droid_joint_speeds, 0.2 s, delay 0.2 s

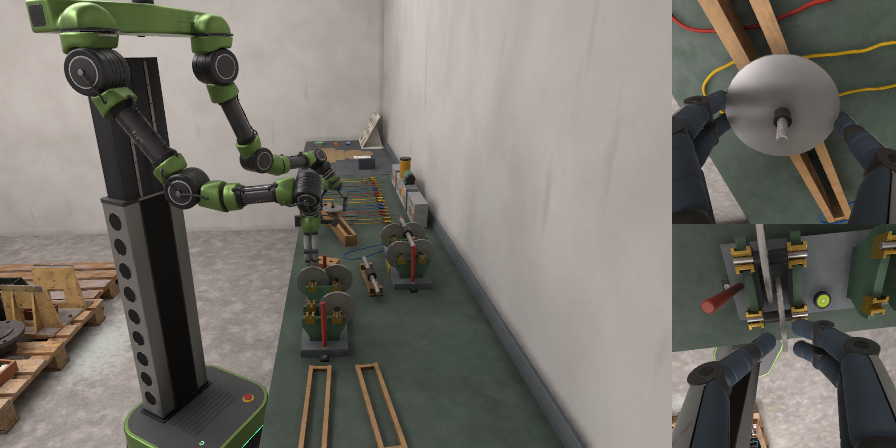R joints -20 28 69 36 -101 86, 577 21 1034, 4 -6 -100, 50 -86 7, 15, tips 0 -16 145, 12 16 147, -12 16 147. L joints 78 17 69 38 -70 109, 251 717 939, 0 0 -100, 97 26 0, 92, tips 0 54 145, 12 -56 147, -12 -55 147. Torso joints 829. Base. Camera 1254 -1023 1600, -46 82 -35, 87 49 -2

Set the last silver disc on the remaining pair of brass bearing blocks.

[0.00, 0.00, 0.00, 0.00, 0.00, 0.00, 0.88, 0.000, 0.000, 0.000, 0.000, 0.000, 0.000, 0.000, 0.000, 0.000, 0.00, 0.00, 0.08, -0.01, -0.06, 0.05, 0.39, 0.000, 0.006, 0.002, 0.000, -0.005, 0.000, 0.000, -0.005, 0.000, 0.000, 0.000, 0.000, 0.00]
